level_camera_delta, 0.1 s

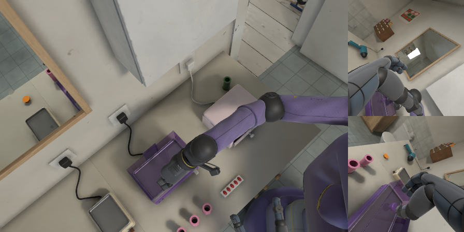R -83 911 213, -22 94 26, -75 1 -66, 34, tips 17 15 105, 26 65 107, 7 65 107. L 129 683 73, -36 -13 92, 93 -1 36, 83, tips 17 11 104, 26 -92 107, 7 -92 107. Camera 2011, -7 91 42, 100 8 0

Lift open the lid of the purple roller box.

R497520510500500500493t500504500i500495500m500495500 L500500500
